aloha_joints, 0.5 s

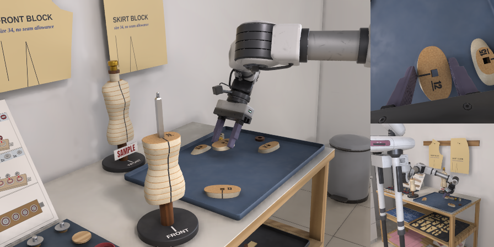R joints -37 94 110 90 104 98 -148, 778 65 814, -4 54 -84, 100 7 0, 51. Torso joints 629. Base. Camera 25 831 1213, 74 -61 -30, -65 -76 -5
[-0.645, 1.639, 1.917, 1.571, 1.814, 1.705, -2.580, 0.46, 0.629, 0.000, 0.000, 0.000]

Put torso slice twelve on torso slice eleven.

[-0.852, 1.829, 1.790, 1.781, 1.731, 1.744, -2.425, 0.43, 0.628, 0.000, 0.000, 0.000]
